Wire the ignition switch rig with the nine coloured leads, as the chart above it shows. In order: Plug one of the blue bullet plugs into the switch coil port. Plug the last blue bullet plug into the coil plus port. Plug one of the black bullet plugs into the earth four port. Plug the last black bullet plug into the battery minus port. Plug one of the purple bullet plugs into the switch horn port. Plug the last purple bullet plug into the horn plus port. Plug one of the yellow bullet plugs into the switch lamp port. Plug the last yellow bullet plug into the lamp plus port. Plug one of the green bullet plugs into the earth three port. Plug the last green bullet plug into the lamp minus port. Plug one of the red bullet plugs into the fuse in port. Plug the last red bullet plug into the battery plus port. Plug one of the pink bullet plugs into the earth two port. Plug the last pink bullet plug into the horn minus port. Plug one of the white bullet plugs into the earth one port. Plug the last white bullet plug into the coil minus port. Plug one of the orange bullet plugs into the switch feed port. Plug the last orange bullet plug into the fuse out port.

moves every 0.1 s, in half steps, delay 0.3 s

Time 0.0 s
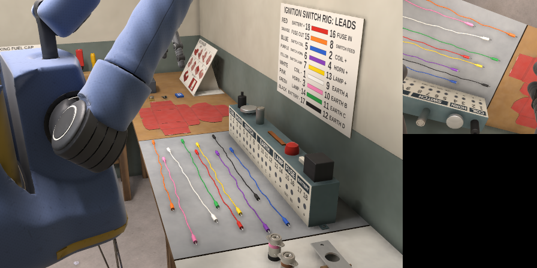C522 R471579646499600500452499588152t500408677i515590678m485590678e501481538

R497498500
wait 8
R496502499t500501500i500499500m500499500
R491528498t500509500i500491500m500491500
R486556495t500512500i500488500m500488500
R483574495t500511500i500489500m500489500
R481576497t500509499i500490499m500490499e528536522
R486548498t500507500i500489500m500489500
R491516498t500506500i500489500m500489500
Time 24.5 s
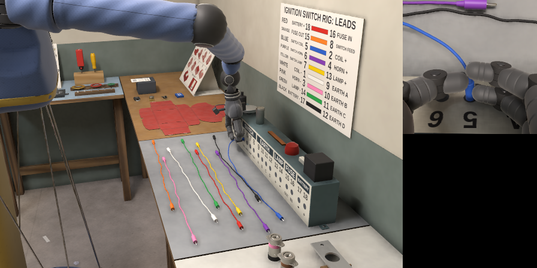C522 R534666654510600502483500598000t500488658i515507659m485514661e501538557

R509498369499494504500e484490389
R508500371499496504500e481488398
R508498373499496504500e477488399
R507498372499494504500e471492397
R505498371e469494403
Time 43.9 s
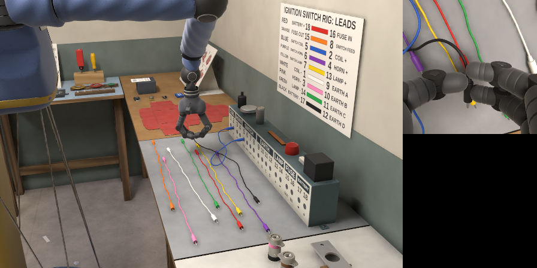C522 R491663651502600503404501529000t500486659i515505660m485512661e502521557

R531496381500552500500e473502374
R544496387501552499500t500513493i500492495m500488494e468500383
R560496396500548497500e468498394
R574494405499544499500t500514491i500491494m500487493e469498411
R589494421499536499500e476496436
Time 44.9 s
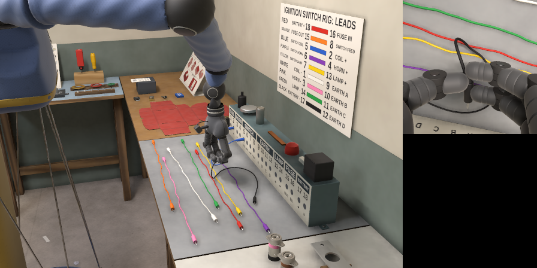C522 R516662594505600502459500591000t500487659i515504659m485512661e491521502

R563526489500516497500
R545522497500510497500
R523514501t500517489i500488493m500483491
R504502501500502497500t500518488i500488492
R496496502
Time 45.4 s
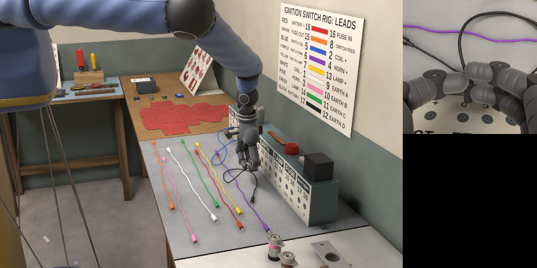C522 R541666585505600501477500597000t500487659i515503659m485512661e491524504

hold
hold
hold
hold
hold
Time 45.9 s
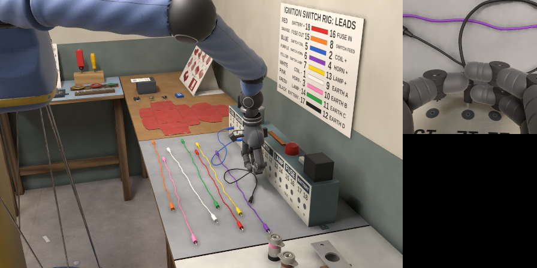C522 R544668585506600501479500598000t500487659i515503659m485512661e492525505

R504498504500498500500
R512498505
R513498506e507502517
R510498504e508500518
R510496504
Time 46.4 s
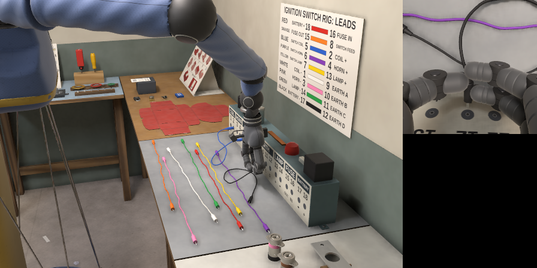C522 R545668586506600501478500598000t500487659i515503659m485512661e492526505

R509496505
R504496504
hold
hold
hold
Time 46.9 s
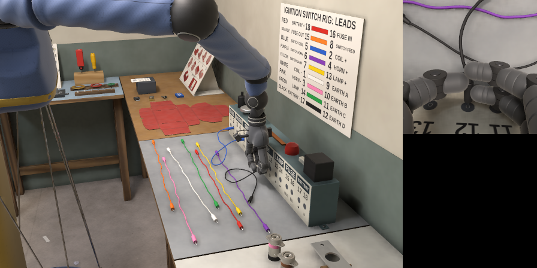C522 R548668587506600501478500598000t500487659i515503659m485512661e493525508

R500496503
R503496503
R509494505
R516494506
R520494507
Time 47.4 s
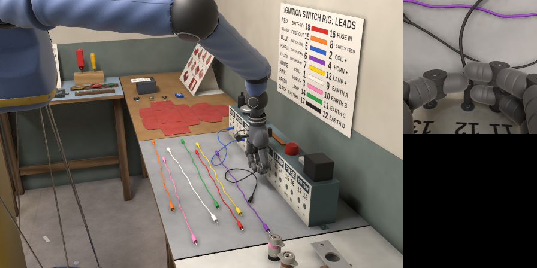C522 R548668587506600501478500598000t500487659i515503659m485512661e493525508

R523494507
R519494506
R512494505
R504496504
R497496500
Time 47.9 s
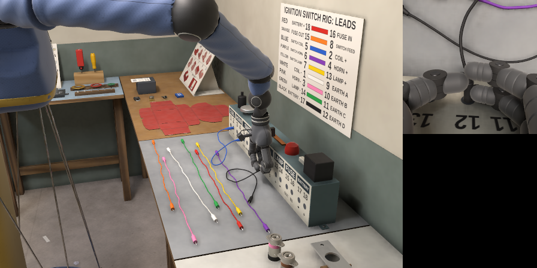C522 R551668587505600501478500598000t500487659i515503659m485512661e494526510

R494496500
hold
hold
R497494503i500488492m500483490
R496492502t500513491i500494495m500489493
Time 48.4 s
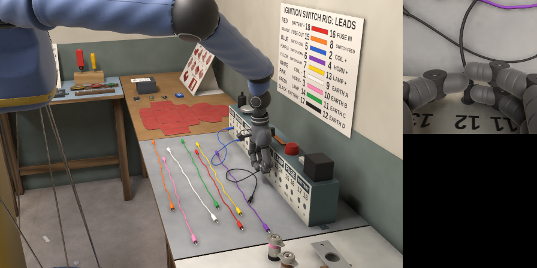C522 R551668587506600501478500598000t500487659i515503659m485511661e493526510

R489474498500506500500t500501496i500507499m500500496
R475456492500518500500t500493499i500513500m500507498
R458456481500542500500t500492499i500516501m500508498e487488464
R450472472499564501500i500512502m500508501e485502465
R458490468499576501500m500504501e485518468
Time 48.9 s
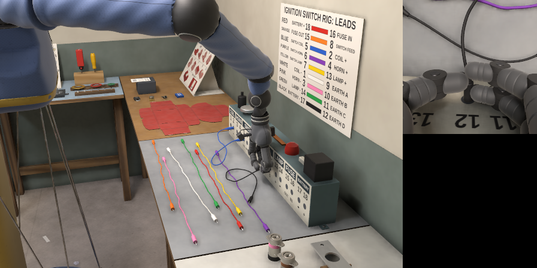C522 R550667587506600501480500598000t500486660i515505659m485512662e493525509

R476494473500578503500t500499500e489522477
R484502475500578503500e490526481
R493496478501578501500e492520485
R494500476501578501500e491522484
R497500476501578501500e489524482
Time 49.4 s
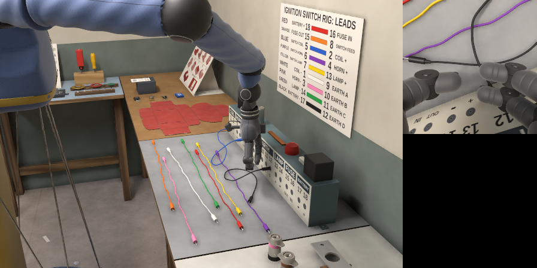C522 R541661580505600498535500594019t500479659i515520660m485520660e489525499

R500502476501578501500e489522482
R501502474501580501500e488526481
R500506473501578501500e488524481
R498512472501578499500e486524480
R492526466501574499500
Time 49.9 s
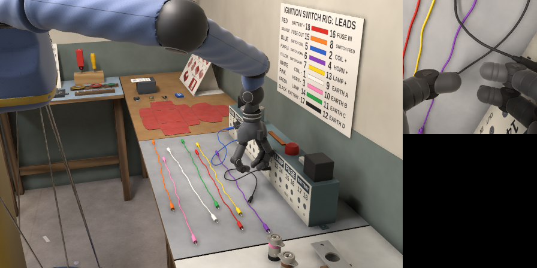C522 R540661574501600498588500547019t500479658i515520660m485520660e486530494

R489536461501566499500
R487544464501546499500
R489538474501526499500
R491522486
R493506496500502500500
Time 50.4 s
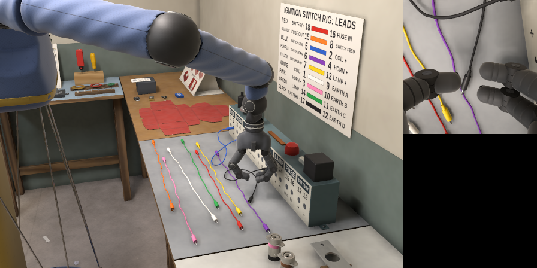C522 R540667565500600499598500480019t500479658i515520660m485520660e481537487

hold
hold
hold
hold
R499496501
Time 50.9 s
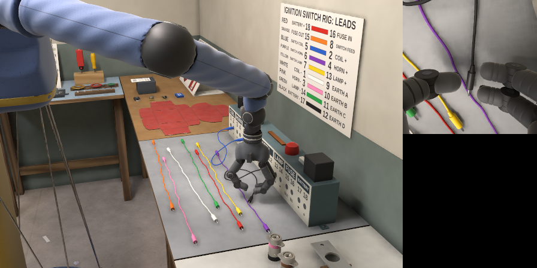C522 R538673561500600500595500469019t500479658i515520660m485520660e479540484

R499494501
hold
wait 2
R500512500503506508500
R503526500507512517500e513518525
R504534501505510515500
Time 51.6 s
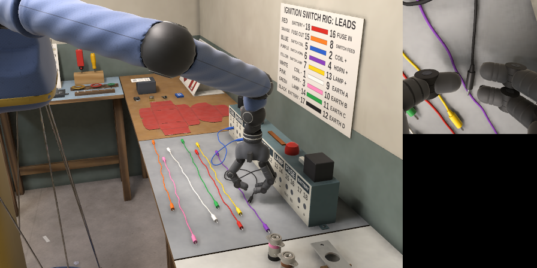C522 R538673561500600500595500469019t500479658i515520660m485520660e479540484

R503530500t500505500i500496500m500496500
R497518500t500506500i500495500m500495500
Ri500495500m500495500
R496498502500502500500t500504500i500495500m500495500
Rt500503500i500495500m500495500
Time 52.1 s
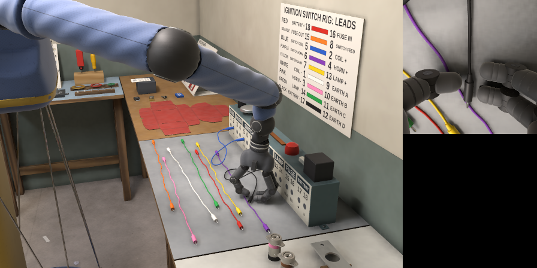C522 R539680561490599503593510463015t500481659i515519660m485518660e481544488

R499496501500500500500t500503500i500495500m500495500
R499496501t500498500i500495500m500501500
Ri500495500
Ri500495500
Ri500495500m500501500
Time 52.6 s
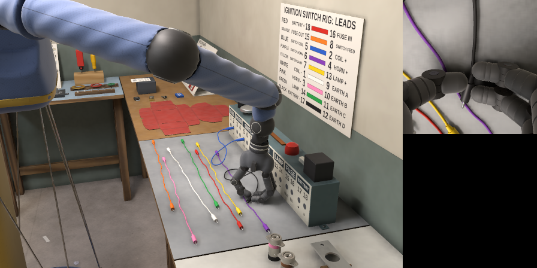C522 R539680561490599504592510463003t500486659i515511660m485512660e481544488

Ri500495500
Rt500505498i500498498m500497498
Rt500510495i500495496m500493496
Rt500507497i500498498m500495498
R497492500t500504498
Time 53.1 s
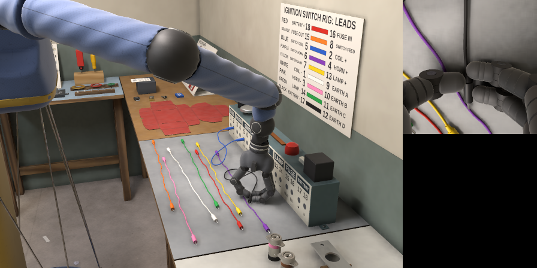C522 R539680561490599504592510463004t500483659i515505660m485514660e481544488

R499472499500494500500t500504498
R501450496499484499500t500505497i500497498m500495498
R508438488499462499500t500506497i500496498m500494498
R513440479499442499500e509456502
R514448472497430497500t500507496e510454506
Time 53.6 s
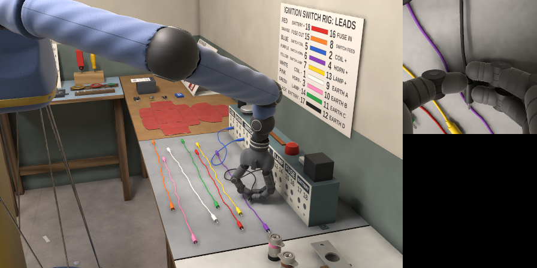C522 R539677560491599503593510466000t500486658i515505659m485513660e481543488

R514456472497426497500t500508496i500495497m500493497e506460502
R510466471497426497500e504468501
R507476468497426497500t500509495i500494496m500492496e498476493
R508480467500424497500e494478486
R508488467500424497500t500509494i500493496m500491496e492482485
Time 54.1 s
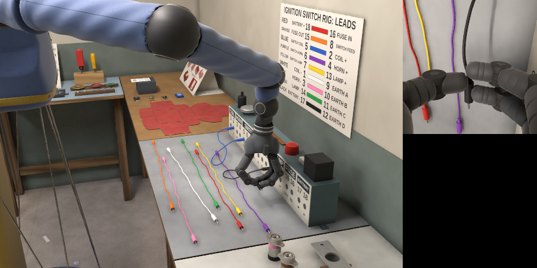C522 R543664554494600497597507522000t500486658i515505659m485513660e482532486

R506490466500426497500t500510494e489480482
R505492467500426497500e488480481
R505496467501426496500t500511494i500492496m500490495
R506498466503424497500
R508500464503426497500t500512492i500491495m500489494
